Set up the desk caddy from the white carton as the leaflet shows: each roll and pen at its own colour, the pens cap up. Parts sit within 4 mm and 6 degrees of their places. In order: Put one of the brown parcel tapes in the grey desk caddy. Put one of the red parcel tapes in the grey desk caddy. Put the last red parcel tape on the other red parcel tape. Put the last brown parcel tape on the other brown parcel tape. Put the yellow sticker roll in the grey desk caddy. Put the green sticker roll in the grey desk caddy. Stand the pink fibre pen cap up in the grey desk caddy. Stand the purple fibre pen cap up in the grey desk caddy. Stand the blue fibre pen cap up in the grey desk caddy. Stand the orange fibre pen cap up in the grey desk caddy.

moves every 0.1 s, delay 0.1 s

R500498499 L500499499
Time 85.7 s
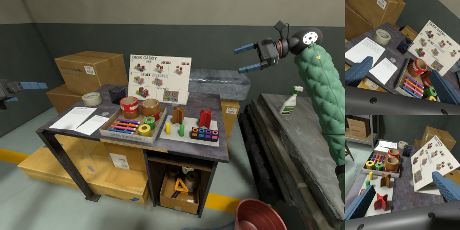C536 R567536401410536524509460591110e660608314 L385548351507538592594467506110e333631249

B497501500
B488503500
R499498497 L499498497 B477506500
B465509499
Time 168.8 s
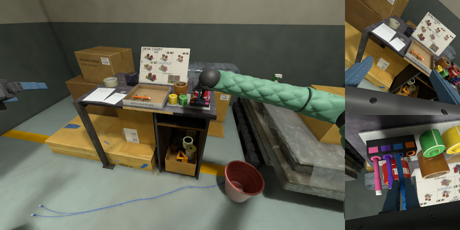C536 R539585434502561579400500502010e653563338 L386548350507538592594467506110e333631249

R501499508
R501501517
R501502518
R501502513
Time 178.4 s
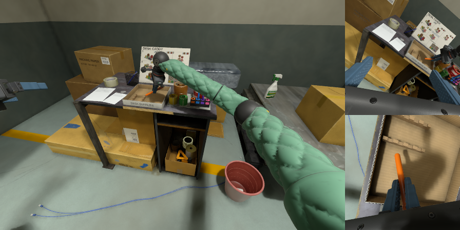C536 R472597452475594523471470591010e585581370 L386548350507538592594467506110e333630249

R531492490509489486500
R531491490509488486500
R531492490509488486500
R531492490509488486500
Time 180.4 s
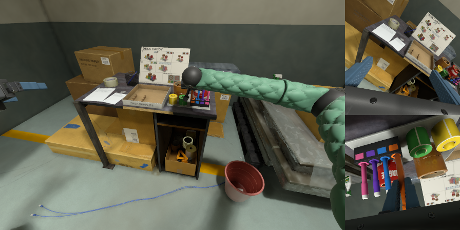C536 R530586437515562577402500520010e639559350 L386548350507538592594467506110e333630249

hold
hold
R502500508
R504501517
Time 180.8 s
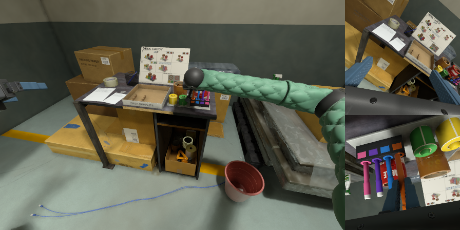C536 R531586437515561577402500519010e641559349 L386548350507538592594467506110e333630249

R504502519
R503501512
R503501508
R502502505
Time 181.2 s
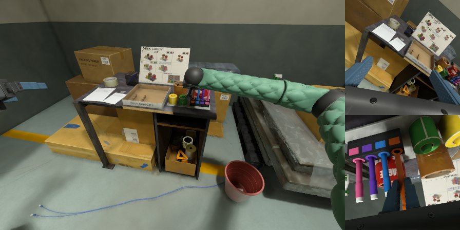C536 R532588444515562577402500519010e639559350 L386548350507538592594467506110e333630249

R501504503
R501506501
R502510500
R501513500
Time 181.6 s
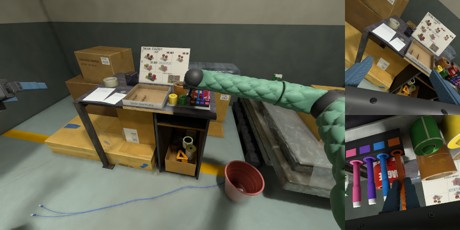C536 R533590446515561577402500519010e639560350 L386548350507538592594467506110e333630249

R501519499
R501523499500499500500
R501521499
R501514499
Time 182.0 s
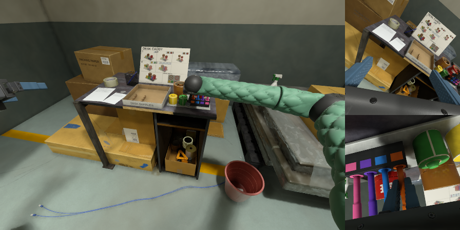C536 R533599446515562577402500518010e639564350 L386548350507538592594467506110e333630249

R501507499
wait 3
R501499499500500500510
R500499499500500500506
hold
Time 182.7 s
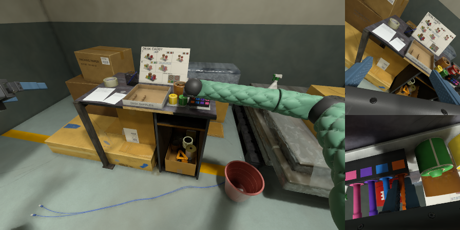C536 R533602446514562577402500518010e639566349 L386548350507538592594467506110e333630249

hold
hold
hold
hold
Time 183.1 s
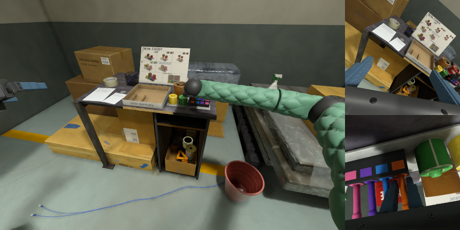C536 R533602446515562577402500518016e639566349 L386548350507538592594467506110e333630249

hold
R500494494
R498485485
R496474474501500500540
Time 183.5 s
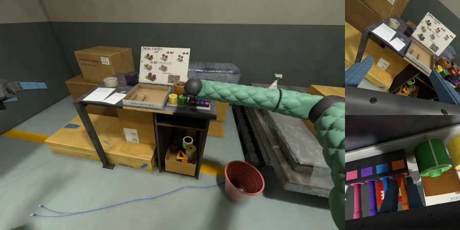C536 R532601444515562577402500518016e639565349 L386548350507538592594467506110e333630249

R494464465501500500540
R494458463500500500540
R494453464499500500540
R495458471499500500519
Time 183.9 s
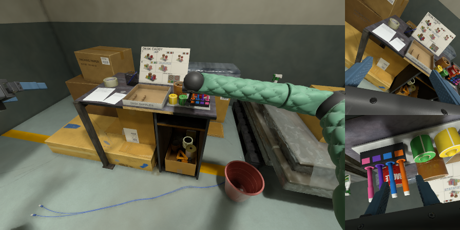C536 R530586431514561578402500518061e641560348 L386548350507538592594467506110e333630249

R496466479
R498480488
hold
hold
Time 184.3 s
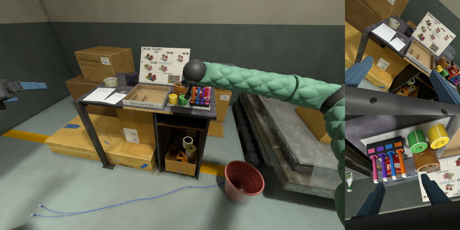C536 R528575424514562577402500518070e642555348 L386548350507538592594467506110e333630249

hold
hold
hold
hold
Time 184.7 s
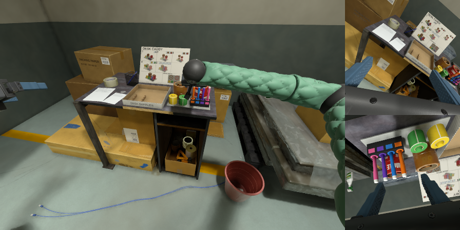C536 R528575424514562577402500518070e641554348 L386548350507538592594467506110e333630249

hold
hold
hold
hold
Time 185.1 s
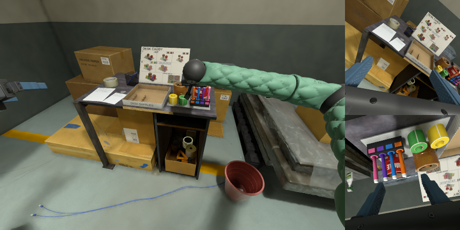C536 R528575424514562577402500518070e642554348 L386548350507538592594467506110e333630249

done
